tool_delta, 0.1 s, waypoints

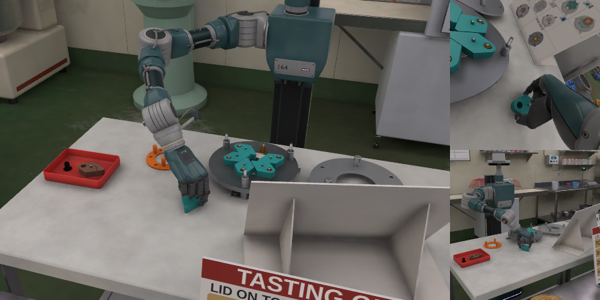R -65 700 908, -1 100 0, 70 1 -71, 27, tips 15 17 124, 15 76 125, 6 44 73, -10 40 65, -22 39 59. Base. Camera 718, 1 52 85, 100 -2 0

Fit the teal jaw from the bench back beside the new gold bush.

R500500490500500500485t501520496i502481496m500500496r500500496l501501497 B500500500
